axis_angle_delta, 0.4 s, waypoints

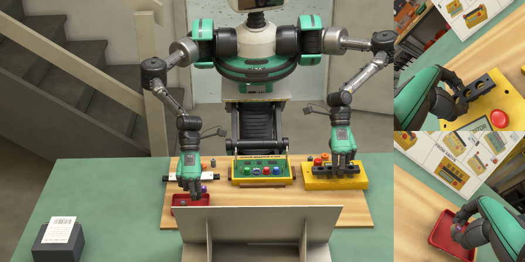R 706 -206 68, 2 2 -100, 100 0 2, 12, tips 15 31 124, 23 58 125, 7 59 126, -10 43 56, -22 42 51. L 592 237 78, 0 0 -100, -100 -2 0, 24, tips 15 -26 124, 23 -65 125, 6 -65 125, -10 -42 56, -22 -42 51. Base. Camera 2077 -64 1151, -85 -8 -53, -6 100 -6

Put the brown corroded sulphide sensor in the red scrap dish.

right position: 0.0 0.5 -1.8; gripper: 0.0; thumb: 0.0 1.2 -0.4; index: -0.1 -0.5 -0.2; middle: 0.0 -0.7 -0.3; ring: 0.0 0.0 0.0; little: 0.1 -0.1 0.1
left position: 0.0 0.0 0.0; rotation: 0.36 -0.31 0.88 0.2; gripper: 1.0; thumb: 0.1 -1.3 -0.3; index: -0.1 0.7 -0.2; middle: 0.1 0.6 -0.2; ring: 0.0 0.0 0.0; little: 0.1 0.1 0.0
base: 0.0 0.0 0.0
